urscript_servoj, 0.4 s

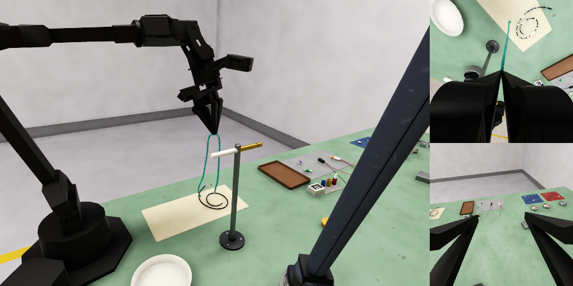R joints -68 -46 132 67 100 91, 266 -487 321, 78 48 -40, 52 -85 -1, 66. L joints 53 -17 104 15 82 -48, 200 194 253, -10 -30 -95, 98 -19 -4, 1. Camera -309 131 439, 91 11 -39, 13 -99 2
servoj([-1.1832, -0.8048, 2.2982, 1.1666, 1.7539, 1.5837]) # right
rq_move(0) # right
servoj([0.9283, -0.2981, 1.8237, 0.2672, 1.4341, -0.8422]) # left
rq_move(251) # left

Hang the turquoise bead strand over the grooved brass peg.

servoj([0.9983, -0.0366, 1.4566, 0.2840, 1.5687, -1.0047]) # left
rq_move(253) # left
